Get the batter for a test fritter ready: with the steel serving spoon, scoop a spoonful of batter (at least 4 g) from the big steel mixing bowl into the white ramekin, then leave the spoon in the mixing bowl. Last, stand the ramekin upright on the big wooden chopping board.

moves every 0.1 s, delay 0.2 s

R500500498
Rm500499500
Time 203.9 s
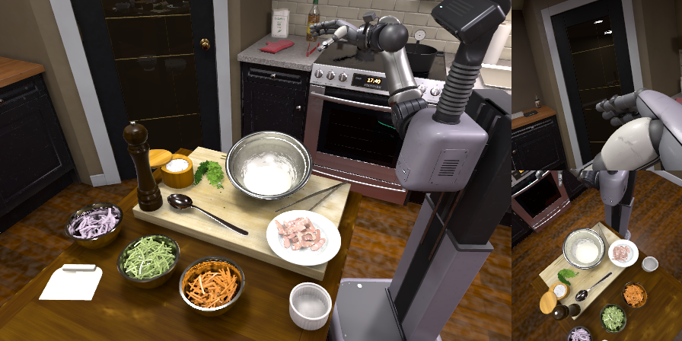C536 R545563498407538499487470595080t513490603i518589604m503590605r489590602e610572545

Ri498500500m500484499r500491501
Ri496500500m500463488r500464495
R500499499i496500500m501452468r502446473
Ri497500500m502463463r502455456
Rm502483472r502478459
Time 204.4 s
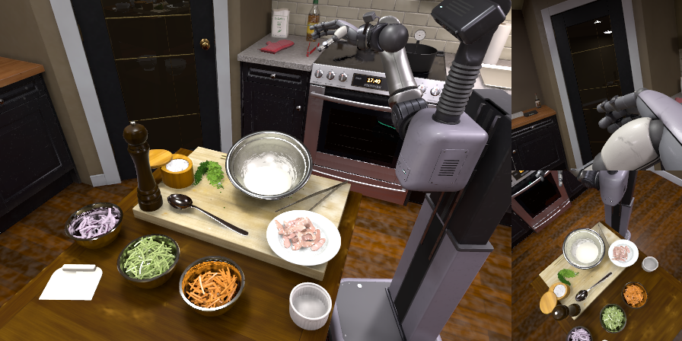C536 R545563498407538499487471595069t513490603i514589604m504554594r489555597e610572545

Rr501496477
Rm500498494
Rt500501500m500500496r500500497
R497503495502499498500t500509501i500492501
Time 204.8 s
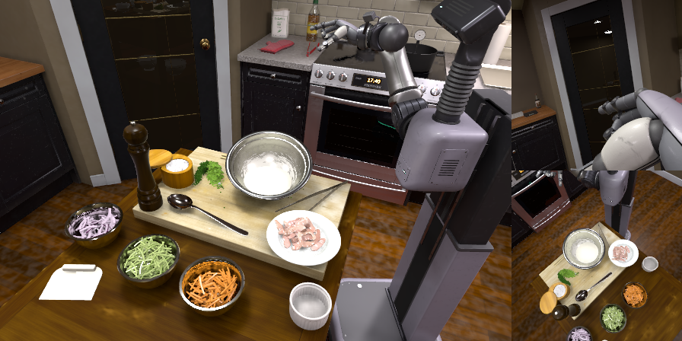C536 R545563498407538499487471595060t513489603i513589604m505537566r492533557e610572545

R493507491504497495500t500513501i500489501
R485517482509493489500t500515501i500487501m500500499
R477526473514489482500t500513500i500487500
R469535465518486477500t500513500i500487500
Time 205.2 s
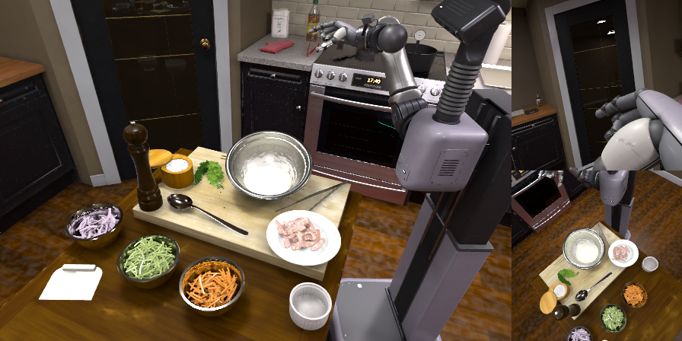C536 R543565497409541499484468594046t513499604i513580605m505537563r491533555e610572544

R465540460521484474500t500513500i500488500
R463543458522481474500t500508500i500491500e469497477
R463544457522479475500t501511499i501489499m500500499r500501499e467500477
R463544457522478476500t500499500i500497500m500499500r500501500e466502476
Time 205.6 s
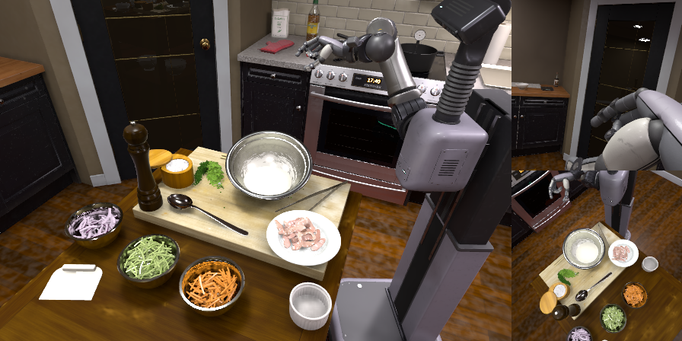C536 R534577485423564496460457581024t513514605i513565605m505537562r491533555e604569539

R464544457522477477500t500502500i499498500m500500501e467504474
R464544457523475479500t501512497i501487497m500500499r501500500e467506473
R464544457523474481500t503529490i504472489m500500497r500500498e467509472
R463544457522472483500t500506499i500495499m500500499r500499500e467512471
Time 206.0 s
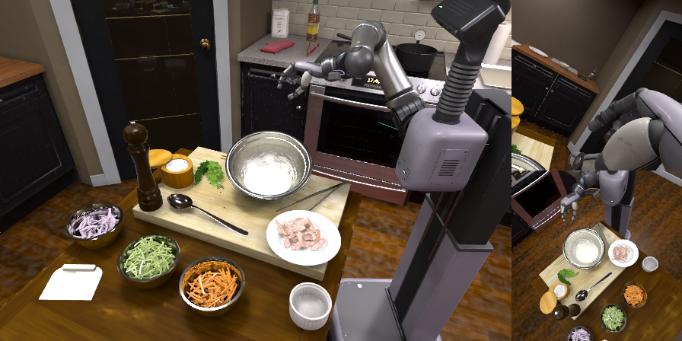C536 R520595469448586500426455550014t513520604i513557605m505536562r492534555e590570527

R464545456522471484500t499490502i499512503m500500501r500500501e467515470
R464545456522470485500t498486504i498516505e467518469
R465545456522469487500r500500501e468521467
R465545457521469489500e469525467
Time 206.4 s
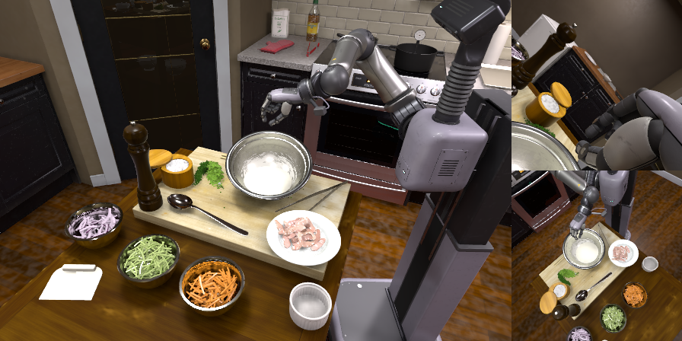C536 R509611454465593510407464510010t513524604i513555605m505536562r492534555e578575517

R465545457520468491500
R465545457519467493500
R466545457519466494500
R467545457519465496500
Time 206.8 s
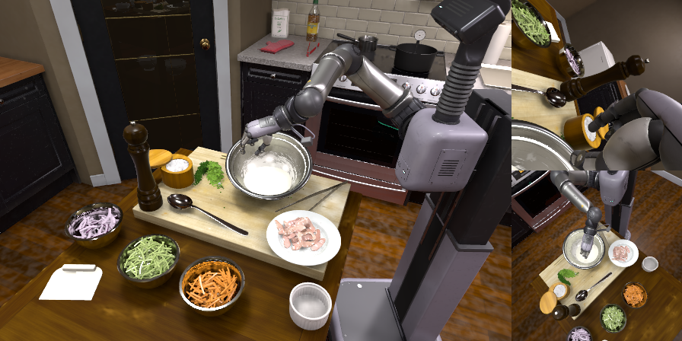C536 R497627440471593521408479467015t512520605i513558606m505536562r492534556e568583504

R468544458518465498500
R470540462515468500500
R474534468512472500500
R481526475509479501500
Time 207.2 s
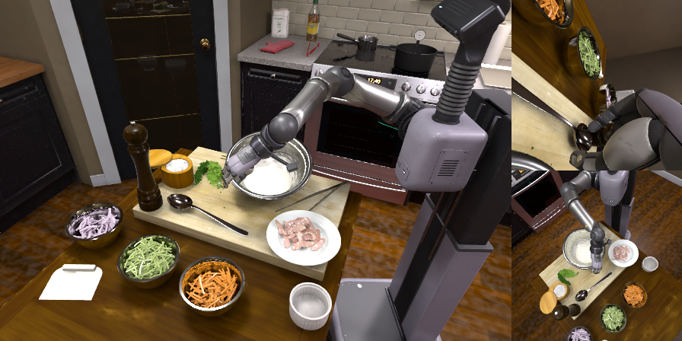C536 R487641427466590527425492434015t512520605i513558606m505536562r492534556e563593494

R487517483507485501500
R493509490504491501500
hold
hold
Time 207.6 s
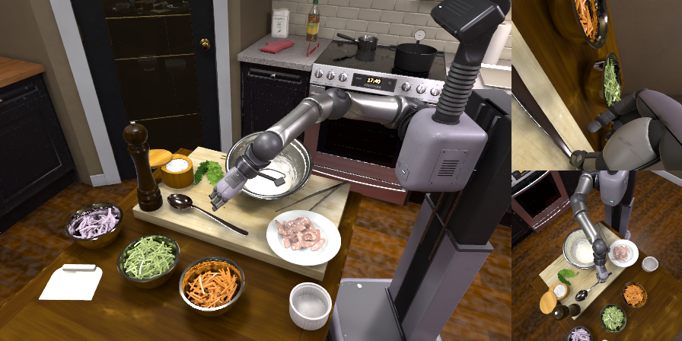C536 R480650419459587528444500417015t512520605i513559606m505536562r492534556e560605482

hold
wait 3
R502499500
hold
hold
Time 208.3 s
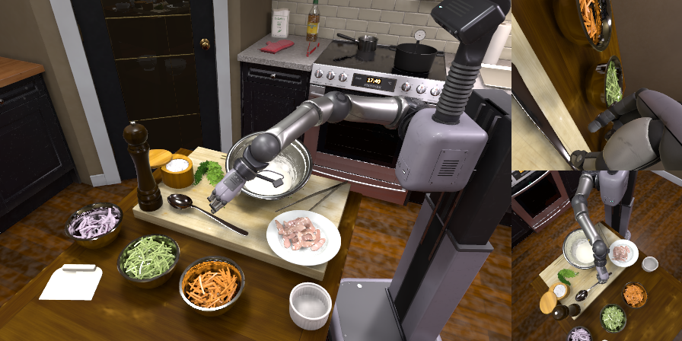C536 R479650418458587528446500416015t512520605i513558606m505536562r492534556e560607480

R501498500
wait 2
R501500500
R499506500
R497512501500501500500
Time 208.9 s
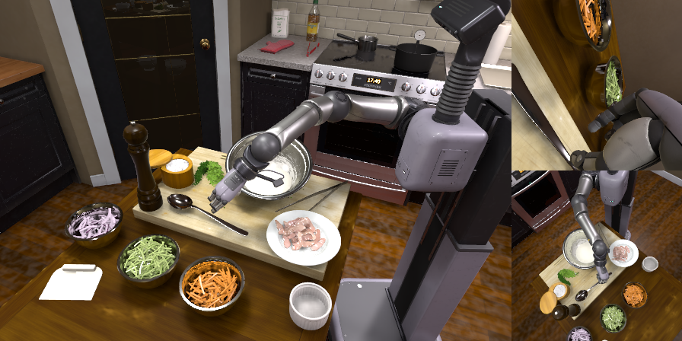C536 R480650418458587528446500416015t512520605i513558606m505536562r492534556e560607481

R495520501e498515496
R495524502500502500500e498517497
R496523501
R498519501
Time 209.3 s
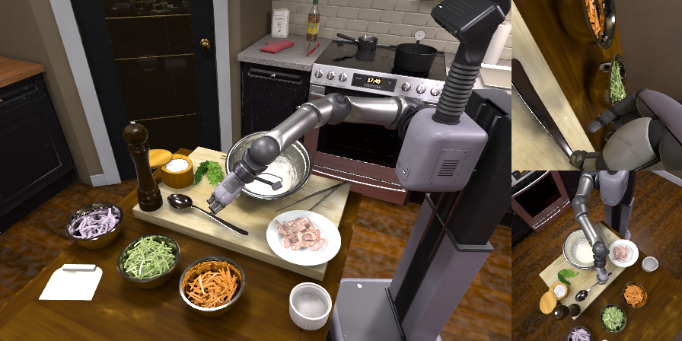C536 R479654419458587528445500417015t512520605i513558606m505536562r492534556e560609480

R500513500
R501508500
hold
hold
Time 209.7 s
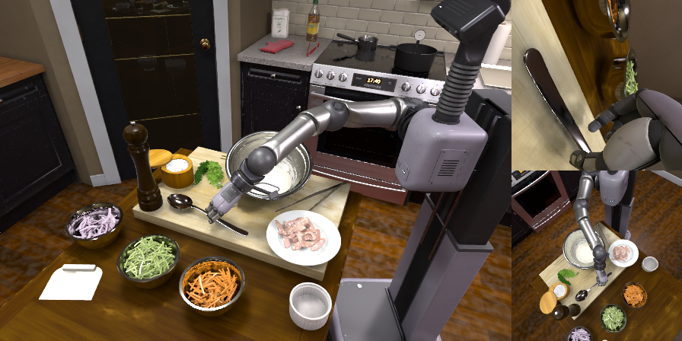C536 R477661419459587528444500417015t512520605i513558606m505536562r492534556e560613479

hold
hold
R501500500t500507500i500494500
R502500500499500500500
Ri500494500
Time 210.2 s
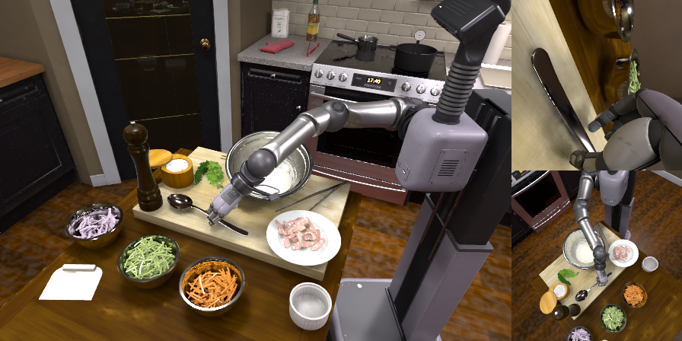C536 R477662419459587528444500417014t512521605i513558606m505536562r492534556e560614479

R501500500t500505500i500494500
Rt500505500i501494500
Rt500505500i501494500
Rt500502499i500497499
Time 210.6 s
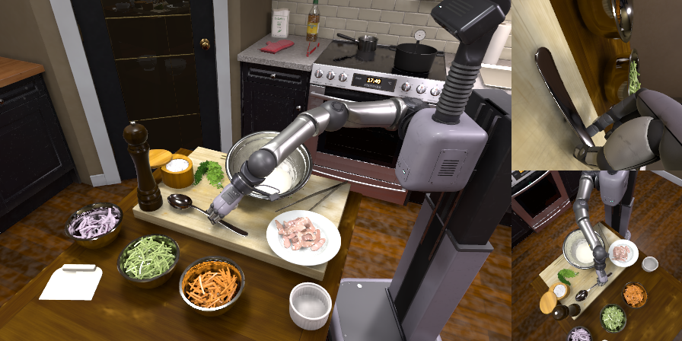C536 R477662419459587528444500417004t513527605i513551606m505536562r492534556e559614480

Rt501506498i501493498m500500499r500500499
Rt501508497i501492497m500500497r500500497
Rt501508498i501492498
Ri501494498m500500497
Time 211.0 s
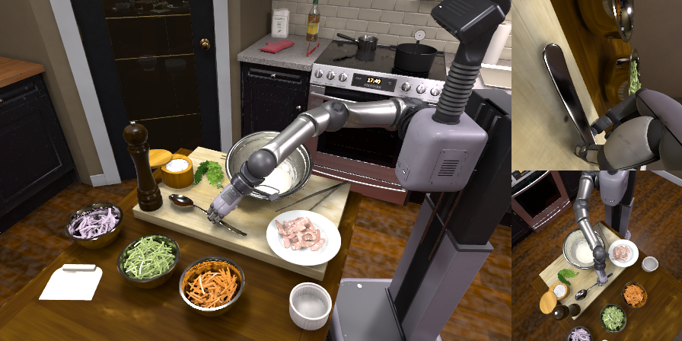C536 R477663419459587528444500417000t513529604i513548606m505537562r492534555e559614479

Rm500500497r500500498
Rt500506498r500500498
R501499499m500500497r500500498e500506503
Rr500500498e498512503
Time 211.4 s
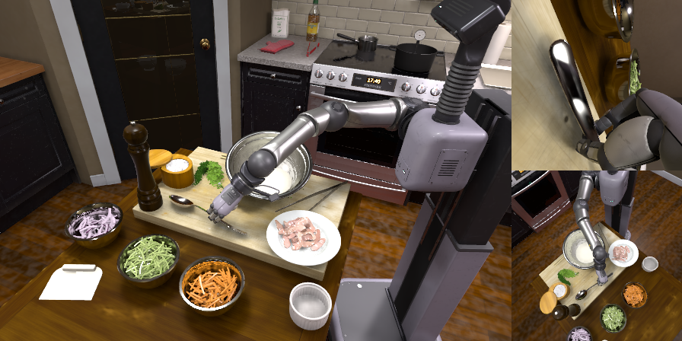C536 R477663419459587528444500417000t513532604i514544604m505537558r492534552e559614479

Rm500500498r500501498e498515504
R501498500t500504499m500501498e498514503
R503498498500501501500
R507499494500503501500r500501499
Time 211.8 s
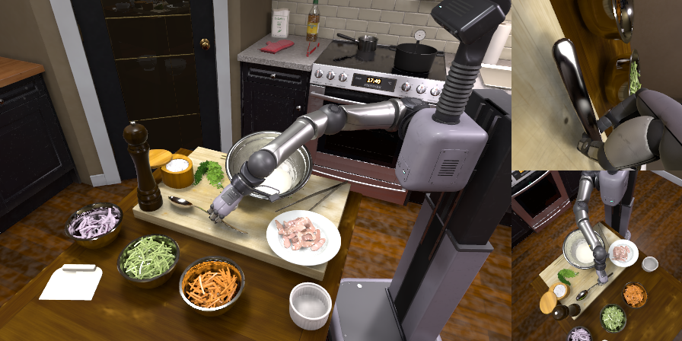C536 R477663419459587528444500417000t513533603i514544604m505537555r492534550e559617480

R512499489500506501500t500502500i500498500
R516499485500509500500t500501500i500499500m500499501
R519499483500511500500m500499502r500500501
R520499482500512500500t500503499i500498499
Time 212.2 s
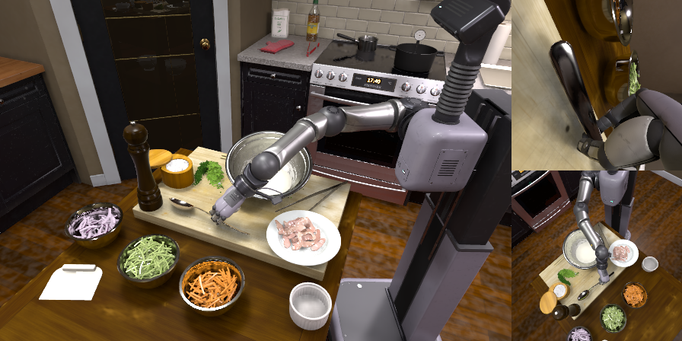C536 R480663417460587529440499420000t513533604i514544605m505538554r492535549e559619480

R520499481500512500500m500500502r500499502
R520499481499512500500t501503499e507502482
R520499482498512499500
R520499482497512498500
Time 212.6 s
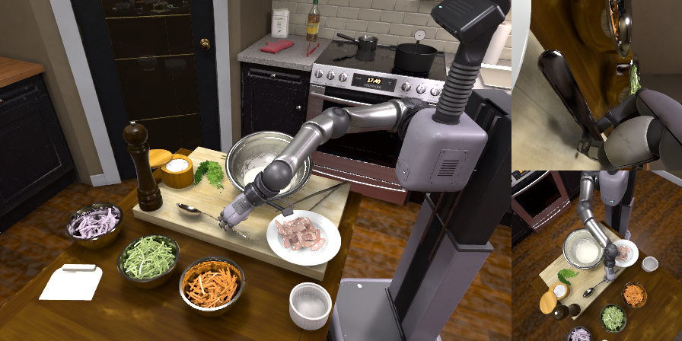C536 R486663411465587535430500429000t513533604i514544605m505537556r492535550e561617475

R520499482496510497500t500502500
R520499482495509496500
R519499483494507496500
R517499485494506496500t500502499
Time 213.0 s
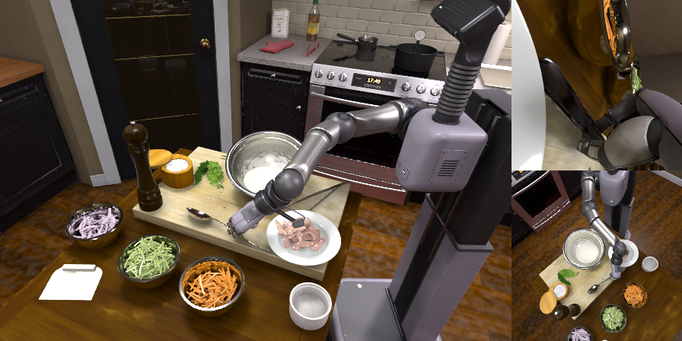C536 R493663405472589536421499439000t513533604i514544605m505537557r492534551e563617468

R514499489495504497500
R510499492
R505499496498501499500
hold
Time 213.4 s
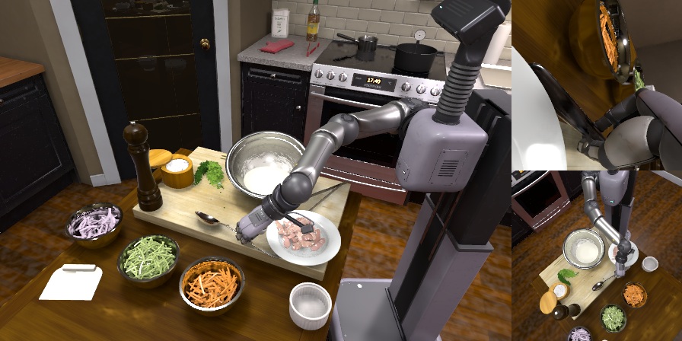C536 R499663400478592532417499444000t512533604i514544605m505537557r492534551e565617465

R501499500
hold
hold
hold
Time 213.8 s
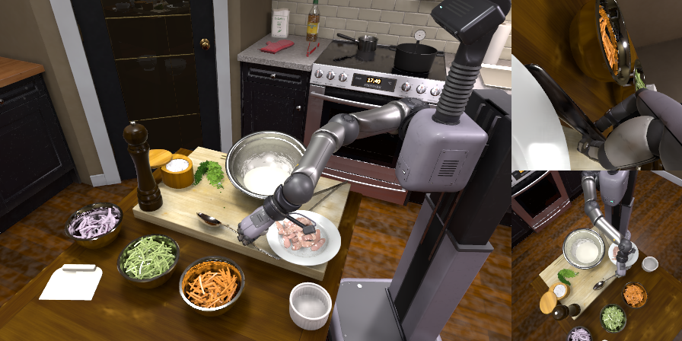C536 R500663399479593531417499445000t512533604i514544605m505537557r492534551e565617465

R500499502t500501500i500499500
R501499503t500499500i500501500
R501498504t500498500i500502500
R501498504t500497500i500503500
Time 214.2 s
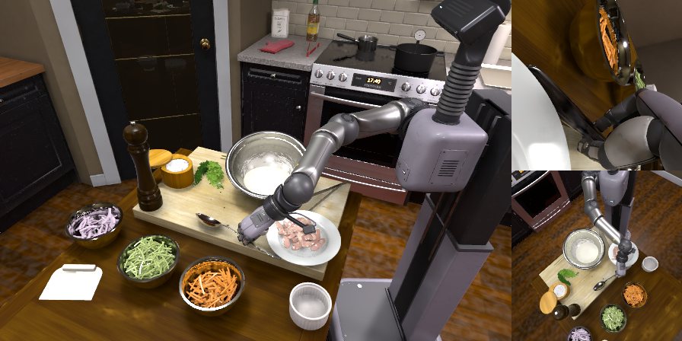C536 R500663400479593531417499445000t512533604i514544605m505537557r492534551e565617465

R500498503499501500500t500496500i499504500
R499498502497503500500t500490500i499512500m500500502r500500502
R498498501494506500500t500482500i499520500m500499503r500499503
R497498501491510501500t500480501i499522501m500500504r500499504
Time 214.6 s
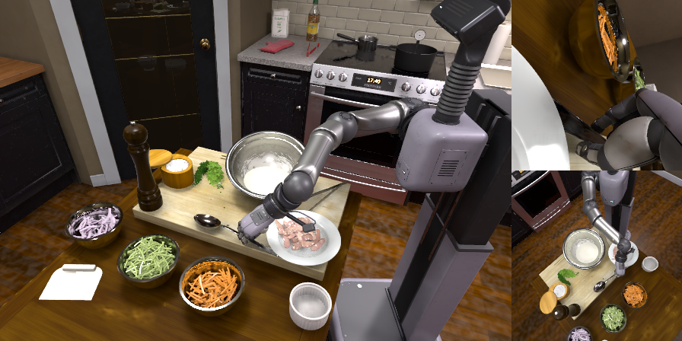C536 R499662401479593530416499445000t512529604i514548605m505537557r492534551e564616467

R496498502488514502500t500485500m500499503
R495498503487517501500m500500502r500500502e498505503
R495497503486518499500m500500502
R496498504486519498500
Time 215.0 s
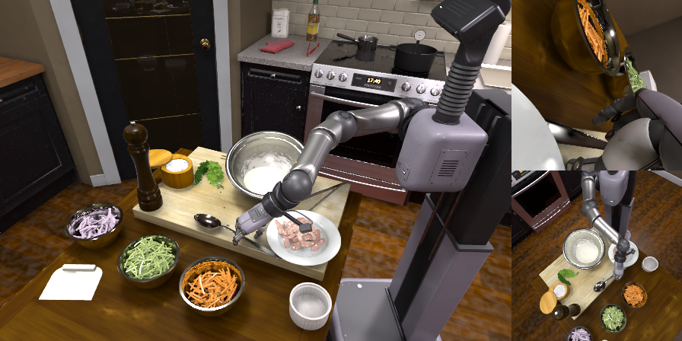C536 R498662401481596523410493457030t512510605i512570606m505536561r492533555e564616468

R496498505486519499500
R496498506486520500500
R496498506485520501500
R497498506485519502500
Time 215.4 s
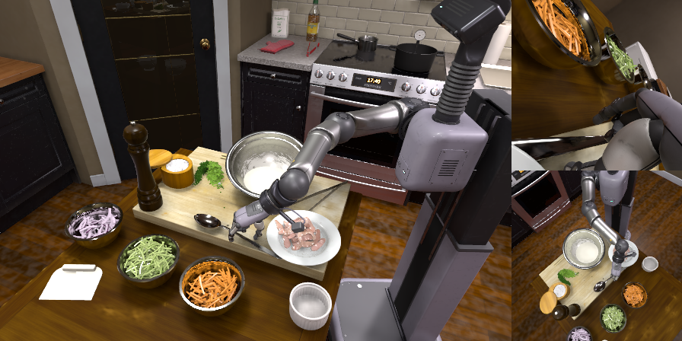C536 R496662402487599508402489483033t512508604i512571606m505536563r492534555e563618469

R498498507485519503500
R499498507486519503500
R501499507486519503500e496505509
R503500506486518504500e496504510
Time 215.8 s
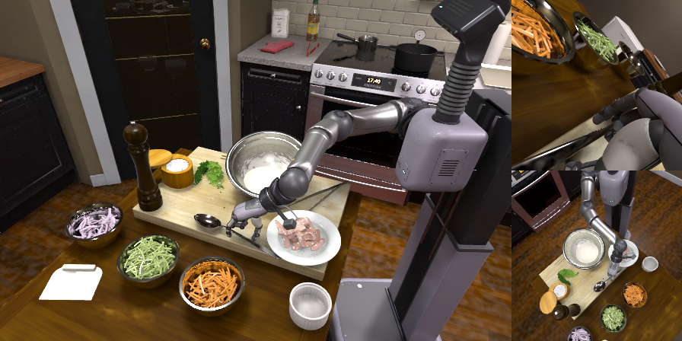C536 R495661404485599494401486508033t512508604i512571606m505536563r492534555e562617472

R504501505487518504500e497506507
R505501505487518505500
R505501504488517505500t501499500
R505500504489516505500
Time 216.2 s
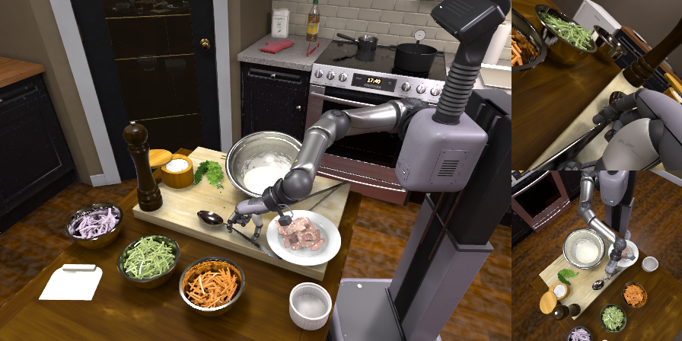C536 R495661406479596484406484529033t512508604i513571606m505536563r492534555e561619474

R505500503491514505500i500500499
R504500502493511504500t501499501
R503500501495508504500
hold
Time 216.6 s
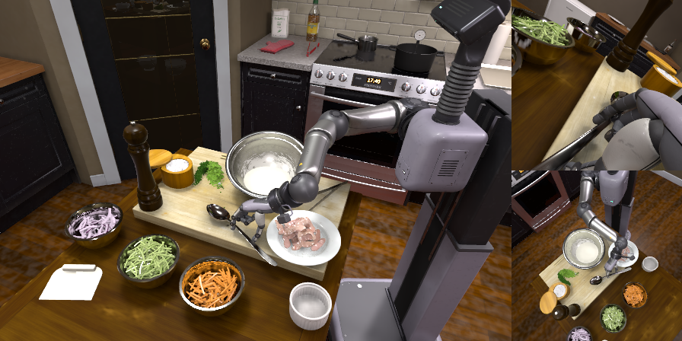C536 R497661407470592477414484548033t512508604i513571605m505536563r492534555e560620476

R502501500
Ri500500501
hold
hold
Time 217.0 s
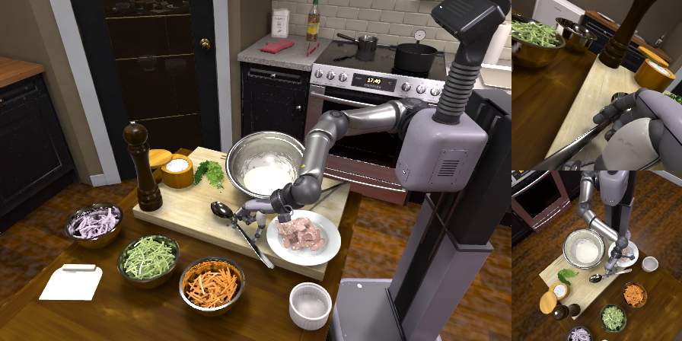C536 R497661407466591475417484553033t513508605i513572605m505536563r492534555e560620476

Ri500498500
R500498499t500509499i501489499m500500498r500500499
R500492499t501519497i502479497m500500497r500500497
R499483499499495501500t502529493i503472493
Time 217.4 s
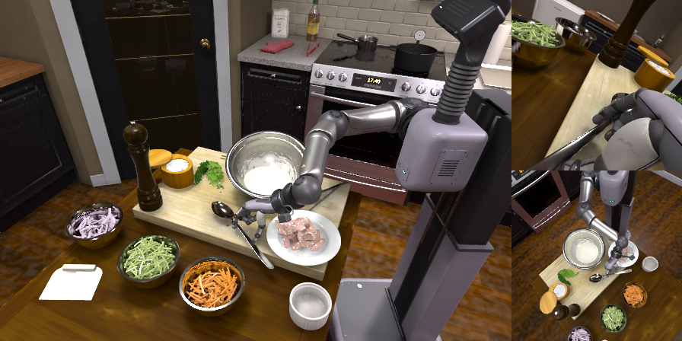C536 R497661407466591475417484553032t513508605i513571606m505536563r492534555e560620476

R498471499496486503500t502528492i503474492m500500497
R496465499492477506500m500500497r500500498e491489538
R495463499490469508500t498486504i497515505m500500503r500500503e491493548
R496470499490470507500
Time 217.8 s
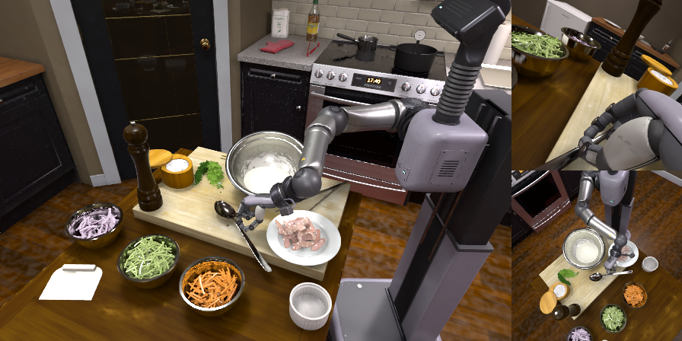C536 R496654406467589467411483542000t514535600i516543600m505537558r492534552e559616482

R498482499493480505500
hold
Rt500498501
hold
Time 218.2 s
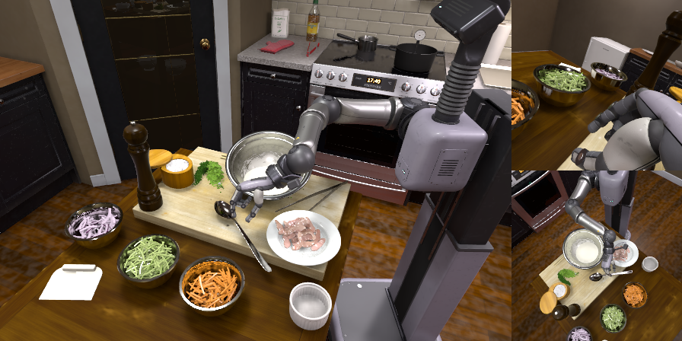C536 R495646405472583451404480520013t513521604i513558605m506536562r492534555e557615492

hold
R499494499497491502500
R497488498494480505500
R495482498491470507500
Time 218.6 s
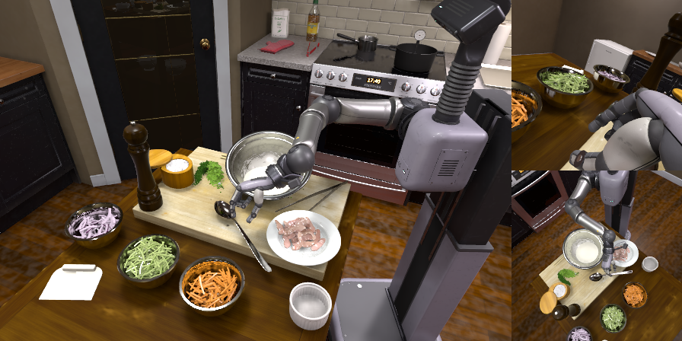C536 R495646405473583451404480519015t513520605i513559605m506536562r492534555e557616493

R494480498489466508500
R494480498489467508500
R494481498489470508500e500503510
R495485498492480506500e501502505
